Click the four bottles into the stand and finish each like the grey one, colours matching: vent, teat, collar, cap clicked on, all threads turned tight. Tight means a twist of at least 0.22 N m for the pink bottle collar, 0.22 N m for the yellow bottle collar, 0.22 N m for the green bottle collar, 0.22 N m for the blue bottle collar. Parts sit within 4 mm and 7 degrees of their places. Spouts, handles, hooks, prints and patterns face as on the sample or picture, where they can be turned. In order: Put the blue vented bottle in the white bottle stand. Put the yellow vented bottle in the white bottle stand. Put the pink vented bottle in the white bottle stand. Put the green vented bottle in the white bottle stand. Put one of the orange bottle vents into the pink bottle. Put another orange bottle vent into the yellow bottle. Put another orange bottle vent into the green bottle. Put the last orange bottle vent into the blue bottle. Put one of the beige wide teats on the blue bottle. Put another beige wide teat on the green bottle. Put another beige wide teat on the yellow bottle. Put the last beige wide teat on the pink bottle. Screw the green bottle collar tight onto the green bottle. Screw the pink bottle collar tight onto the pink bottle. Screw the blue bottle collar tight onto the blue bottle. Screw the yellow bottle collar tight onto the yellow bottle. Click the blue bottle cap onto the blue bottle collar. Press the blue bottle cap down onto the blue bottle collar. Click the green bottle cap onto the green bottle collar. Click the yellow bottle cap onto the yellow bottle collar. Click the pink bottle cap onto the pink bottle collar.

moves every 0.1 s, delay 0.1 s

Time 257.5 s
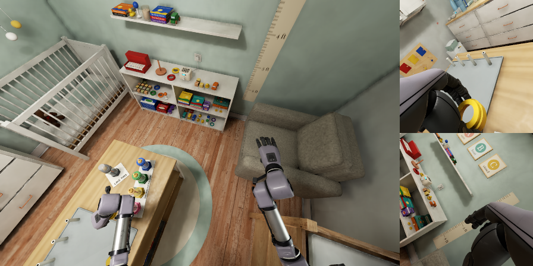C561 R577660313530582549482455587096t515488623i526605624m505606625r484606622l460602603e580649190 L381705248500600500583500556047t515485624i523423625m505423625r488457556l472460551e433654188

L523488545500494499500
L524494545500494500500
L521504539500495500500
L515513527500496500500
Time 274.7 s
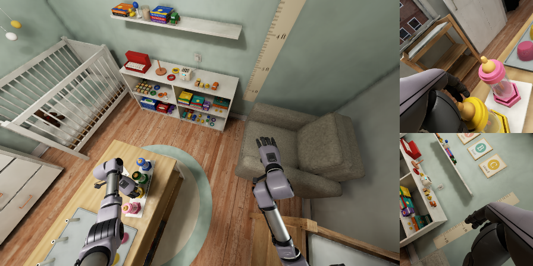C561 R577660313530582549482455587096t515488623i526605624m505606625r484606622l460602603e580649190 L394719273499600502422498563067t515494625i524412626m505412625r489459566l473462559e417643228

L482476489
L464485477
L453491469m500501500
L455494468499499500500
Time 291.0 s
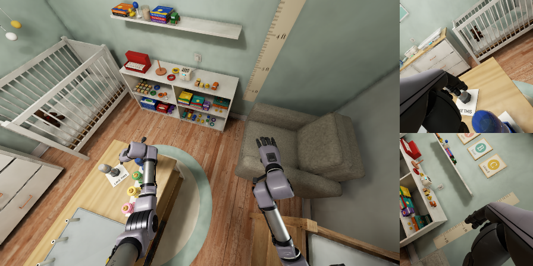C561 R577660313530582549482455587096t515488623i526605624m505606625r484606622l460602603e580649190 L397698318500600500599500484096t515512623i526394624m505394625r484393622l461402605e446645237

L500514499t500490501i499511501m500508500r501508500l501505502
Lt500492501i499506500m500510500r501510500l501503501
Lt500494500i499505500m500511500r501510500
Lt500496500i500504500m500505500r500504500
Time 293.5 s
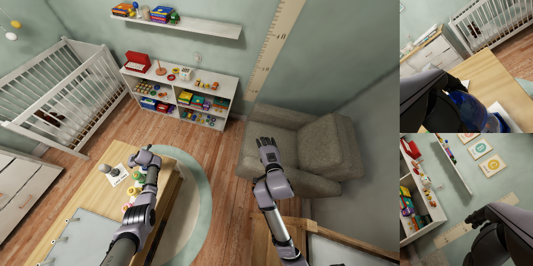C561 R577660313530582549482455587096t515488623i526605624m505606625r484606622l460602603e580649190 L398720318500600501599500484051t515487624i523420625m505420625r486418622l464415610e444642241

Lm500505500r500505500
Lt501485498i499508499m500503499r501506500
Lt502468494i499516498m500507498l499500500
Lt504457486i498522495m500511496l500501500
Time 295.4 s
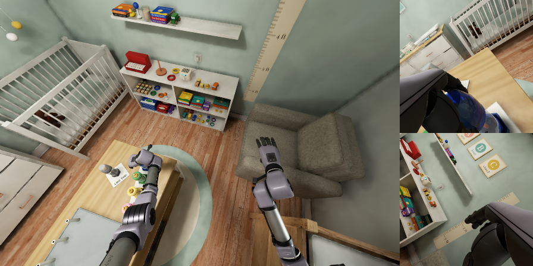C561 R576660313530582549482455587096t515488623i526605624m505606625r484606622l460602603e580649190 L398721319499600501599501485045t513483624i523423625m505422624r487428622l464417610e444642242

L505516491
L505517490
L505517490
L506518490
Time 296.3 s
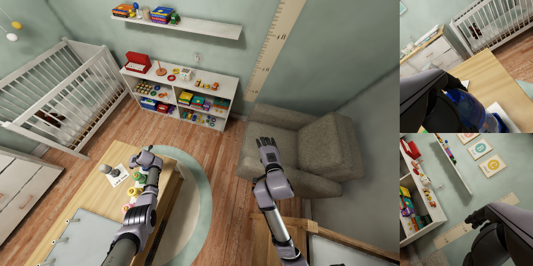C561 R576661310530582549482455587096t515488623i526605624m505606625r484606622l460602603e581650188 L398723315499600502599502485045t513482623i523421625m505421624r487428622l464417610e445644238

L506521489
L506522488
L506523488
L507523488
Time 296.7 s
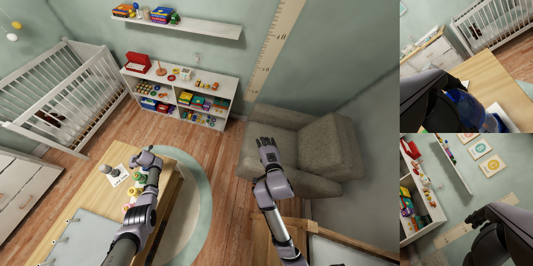C561 R576661310530582549482455587096t515488623i526605624m505606625r484606622l460602603e581650188 L398723315498600502599502485045t513482623i523421625m505421624r487428622l464417610e445644238

hold
L507523487
hold
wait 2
L503506496498500498500t503475494i499514498m500509499
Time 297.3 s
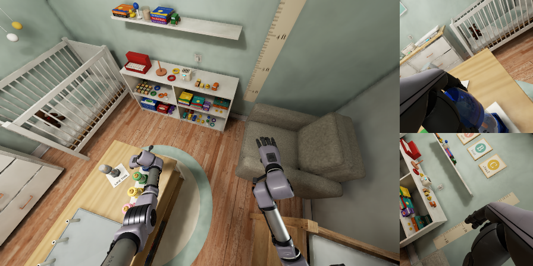C561 R576662310529582549482455587096t515488623i526605624m505606625r484606622l460602603e581650188 L398724315498600503599503485045t513482623i523421625m505421624r487428622l464417610e445644238

L503508495t500501500i500501500m500501500
L502508497i500501500m500500499r500499500l500499500
L501504498i500499500m500500499
L501501499t499500500m500500501r500498500l500498500
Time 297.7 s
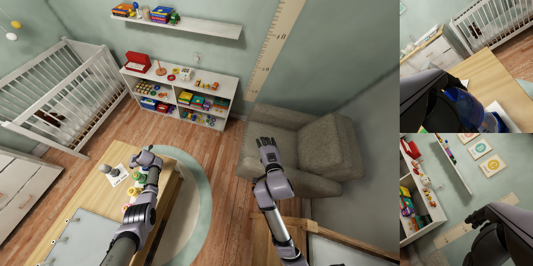C561 R577660313530582549482455587096t515488623i526605624m505606625r484606622l460602603e580649190 L398722318499600501599501485050t513484623i524419625m505419624r487427622l464416610e444641242

L501498499t500501500m500500501r500498500l500499500
L501487499t500504500i500497500m500496501r500494500l500498500
L500474499500499500500t501510500i501492500m500491500r499489500l499495499
L500464498500494500500t501511501i501488500m500488500r499486500l498491497
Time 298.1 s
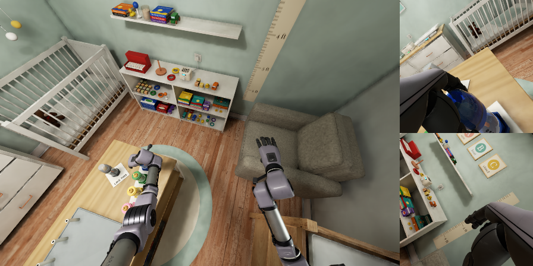C561 R577660312530582549482455587096t515488623i526605624m505606625r484606622l460602603e580649190 L398717318499600501599501485058t513488623i524415625m505414625r486421622l464413610e445643239

L499462494500489500500t501509501i501491500r499488500l498491497
L496480480500485500500i500497500m500497500
L493499465499482500500t501501500i500502500m500501500l499497499
L491505455499481500500t501500500i500503500m500502500
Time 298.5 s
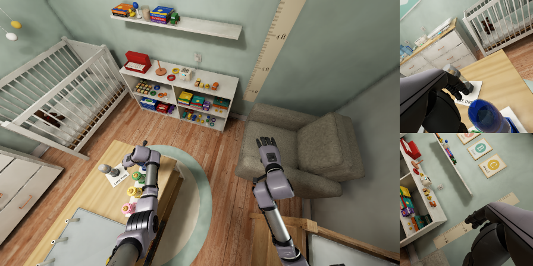C561 R577660313530582549482455587096t515488623i526605624m505606625r484606622l460602603e580649190 L397707312499600501600501502075t514497624i525407625m505406625r485410622l462406607e446645236

L492499457500482500500m500503500l500501500
L493494465500485500500
L495491475499489500500l500502501
L497493486499494500500l501503501
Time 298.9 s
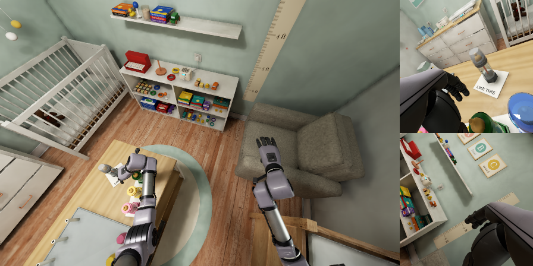C561 R577660313530582549482455587096t515488623i526605624m505606625r484606622l460602603e580649190 L394706295499600501596500527072t515497624i525409625m505409625r485409622l462407607e445650224

L499498495
hold
Ll500502501
hold
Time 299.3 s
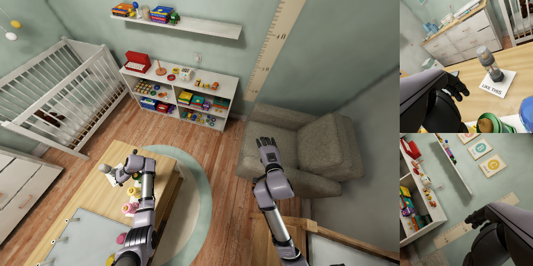C561 R577660313530582549482455587096t515488623i526605624m505606625r484606622l460602603e580649190 L394705294499600500596501529072t515497624i525409625m505409625r485409622l463410608e445651224

Ll500501501
hold
Lt500504500i500496501m500498500r501507499l500501500
Lt500509500i501490501m500492501r502529490l504518502
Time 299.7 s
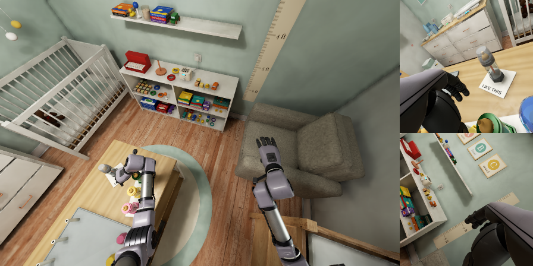C561 R577660312530582549482455587096t515488623i526605624m505606625r484606622l460602603e580649190 L394705294499600500596501529073t515497624i525409625m505409625r485409622l463412609e445651224

Lt500513499i501490500m500487500r504547467l509543488
Lt500511499i501490499m500487500r503541452l509546464
Lr501520458l505528450
Lr500504477l501506465
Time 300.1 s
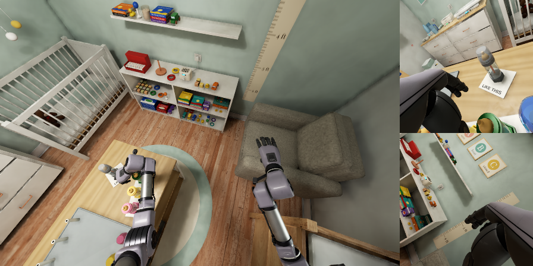C561 R577660312530582549482455587096t515488623i526605624m505606625r484606622l460602603e580649190 L394705294499600500596501529096t515511623i526396625m505396625r489459581l474463587e445651224

hold
Lr500500497l500500495
L500501493500499500500t500493501i500504501m500503500l500499496
L500503479t500489501i499507501m500507500
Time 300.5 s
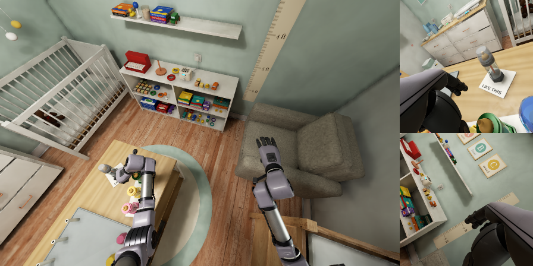C561 R577660313530582549482455587096t515488623i526605624m505606625r484606622l460602603e580649190 L394705293499600500596501529096t515510623i526397625m505394625r489460567l473463561e445651223

L502506464500498500500t500487501i499509500m500510500
L504507453500497500500t500495500i499506499m500511500
L504507449500495500500t500496500m500505500
L503508446500495500500t500498500i500499499m500505500
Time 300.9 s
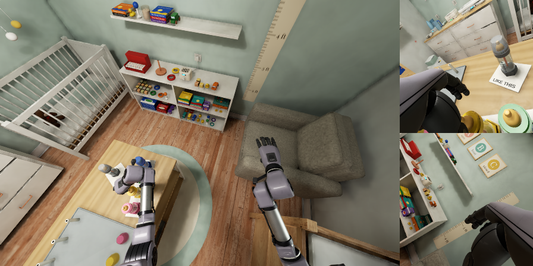C561 R577660313530582549482455587096t515488623i526605624m505606625r484606622l460602603e580649190 L395708274499600501594500534077t515499624i525408626m505406625r489460567l473462559e447655206

L502508447500495500500i500502500m500503500
L501508447499495500500t500493500m500503500r500500499
L500508446499495500500t500499500i500501500m500501500
L499508445500495499500t500498500m500501500
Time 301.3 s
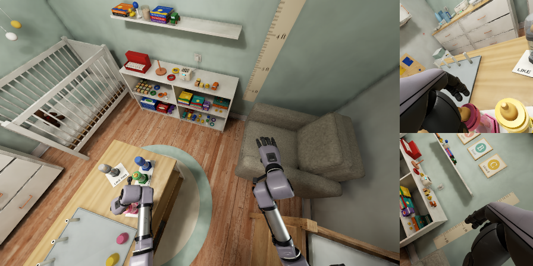C561 R577660313530582549482455587096t515488623i526605624m505606625r484606622l460602603e580649190 L395711251499600500591501541070t515494624i524409626m505409625r489460566l473462559e447655185

L497508447500495500500t500503500i500500499
L495509447499495500500i500501500
L494509446499495500500
L492509447500496500500
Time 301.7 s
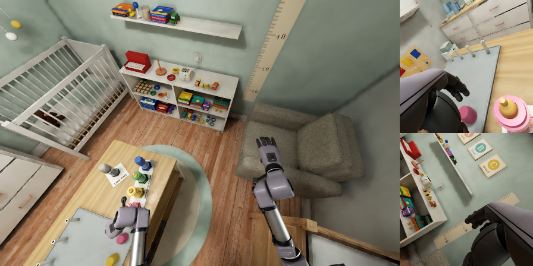C561 R577660312530582548482455587096t515488623i526605624m505606625r484606622l460602603e580649190 L394714231500600500589500546072t515496624i524409625m505410625r489460566l473462559e445652170

L490509448500496500500
L488510448500495500500
L487510448500495500500
L485510448500495500500
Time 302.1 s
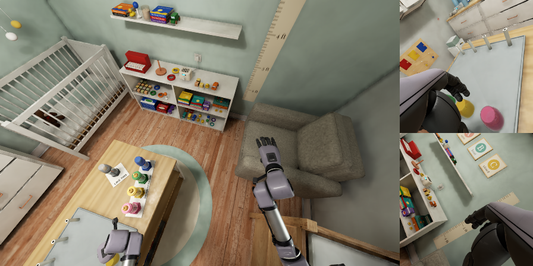C561 R577660313530582548482455587096t515488623i526605624m505606625r484606622l460602603e581649190 L389718209499600501585500552072t515497624i524410626m505410625r489460566l473462559e438643151

L483511450499495500500
L481512450499495500500
L481513452500495499500
L479514453500495499500
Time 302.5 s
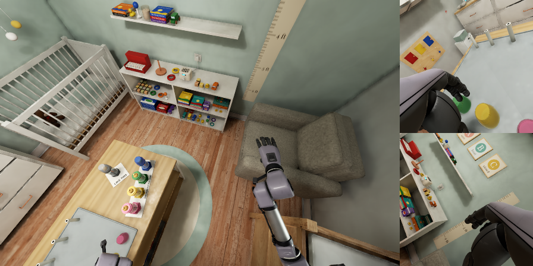C561 R577660312530582548482455587096t515488623i526605624m505606625r484606622l460602603e581649190 L381724185500600500581500559072t515497624i524410626m505410625r489460566l473462559e426630137

L476516453500495500500
L475518455500495500500
L478520463500496500500
L483521474499497500500
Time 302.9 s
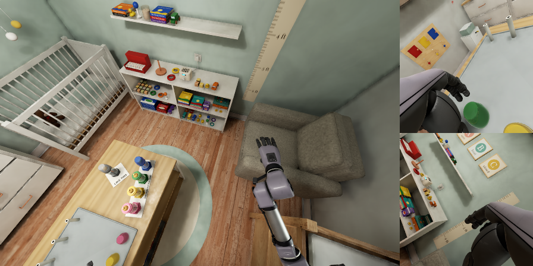C561 R577660312530582548482455587096t515488623i526605624m505606625r484606622l460602603e580649190 L370732166500600500576499564072t515497624i524410626m505410625r489460566l473462559e419624135

L490516486500498500500
L497508495500499501500
hold
L501500501
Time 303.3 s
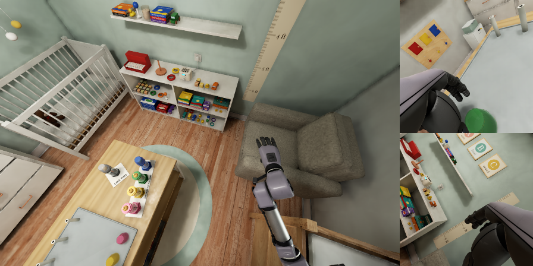C561 R577660313530582549482455587096t515488623i526605624m505606625r484606622l460602603e580649190 L368736162500600500575500566072t515497624i524410626m505410625r489460566l473462559e419626137

hold
L500506500t500497500i500502500m500503500
L502518500t500495500i500504500m500505500
L503525501500500499500m500505500
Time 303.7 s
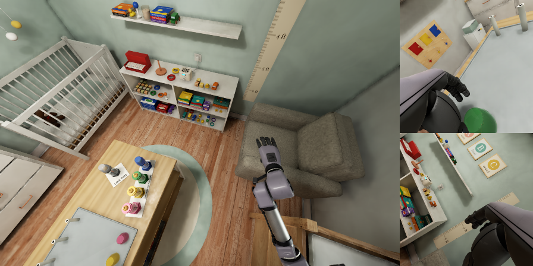C561 R577660312530582549482455587096t515488623i526605624m505606625r484606622l460602603e580649190 L368738162500600500575500566069t515496624i524411626m505411625r489460566l473462559e420627137

L502522501t500495500i500504500m500505500
L500515500t500496500i500504500m500505500
L501508499t500496500i500504500m500505500
L501504500t500496500i500504500m500505500
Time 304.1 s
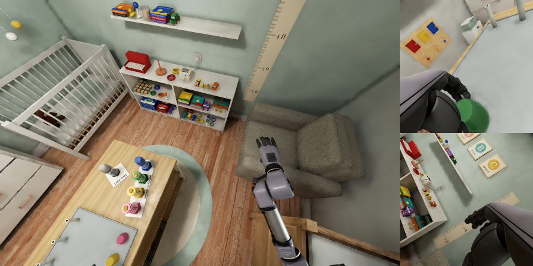C561 R577660313530582549482455587096t515488623i526605624m505606625r484606622l460602603e580649190 L369747163501600500575499566056t515489624i524417626m505419625r489460566l473462559e424634144

Lt500496500i500505500m500505500
L499500500t500496500i500505500m500505500
Lt500501500i500505500m500501500
Li500505500
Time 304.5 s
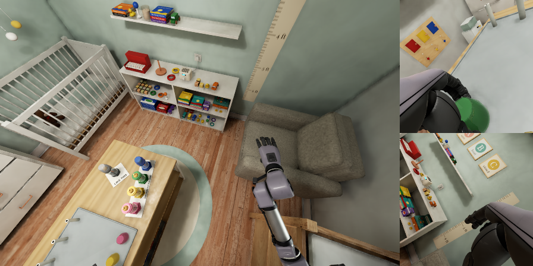C561 R577660312530582549482455587096t515488623i526605624m505606625r484606622l460602603e580649190 L369747163501600500575500566051t515488624i523422626m505422626r489460566l473462559e424635144

Lt500493499i500503499m500504499
Lt501478497i499508499m500510498r500499498l500500498
Lt503466492i499513497m500515495r500500497
Lt503465491i499516497m500516495r500500497l500500497
Lt503465490i499519496m500519494r500500497
